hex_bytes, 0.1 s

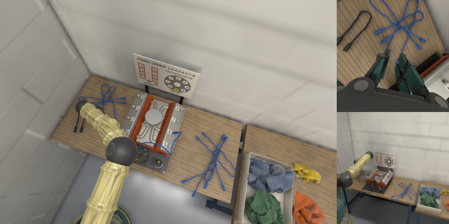R -431 1102 477, -1 95 32, 92 -11 36, 24. Base. Camera 1303, 6 91 40, 100 -6 0

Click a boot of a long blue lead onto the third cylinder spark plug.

80B89C8D6850755831CA2800800800
